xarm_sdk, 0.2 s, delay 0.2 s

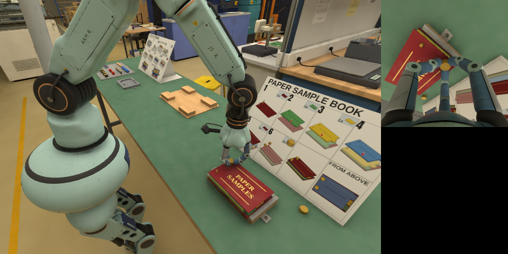R 386 -283 67, -1 1 -100, 95 32 -1, 16, tips 0 -15 146, 15 7 146, -14 9 146. Base. Camera 66 -624 527, 37 73 -58, 88 -47 -2
arm.set_servo_cartesian([386.4, -283.1, 67.0, -179.5, -0.8, 108.9])
arm.set_gripper_position(96)
arm.move_thumb(0.0, -14.7, 146.1)
arm.move_index(15.4, 7.0, 146.2)
arm.move_middle(-13.7, 9.0, 145.6)
base.move(0.0, 0.0, 0.0)

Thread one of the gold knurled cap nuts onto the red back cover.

arm.set_servo_cartesian([387.1, -283.7, 66.4, -179.4, -0.8, 53.4])
arm.set_gripper_position(8)
arm.move_thumb(0.0, -5.4, 141.0)
arm.move_index(0.4, 2.1, 139.2)
arm.move_middle(-4.7, 0.0, 139.6)
base.move(-0.1, -0.1, 0.0)
